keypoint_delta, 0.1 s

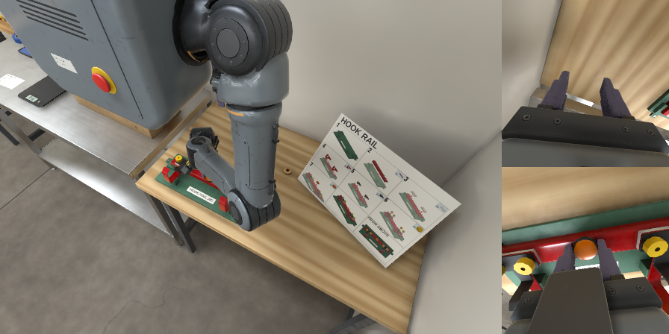R -156 870 589, 0 100 0, 87 0 -49, 40. L -120 794 929, 0 100 0, -26 0 -97, 52. Base. Camera 917, -1 81 59, 100 1 0

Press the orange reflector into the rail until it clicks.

R501504500509500495491500505 L500499501
